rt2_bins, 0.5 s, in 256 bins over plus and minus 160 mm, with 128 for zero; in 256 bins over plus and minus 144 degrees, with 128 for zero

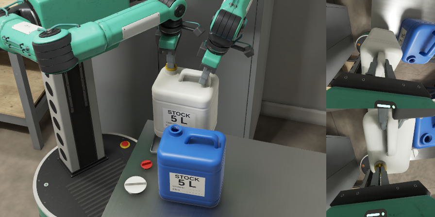R 436 123 315, -1 0 -100, 67 -74 0, 4. L 547 166 308, -23 -16 -96, 59 -81 -1, 22. Camera 1541 -654 1339, -62 41 -67, 58 82 -3

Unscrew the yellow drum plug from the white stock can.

0 128 128 128 128 128 149 153 128 128 128 128 128 128 255
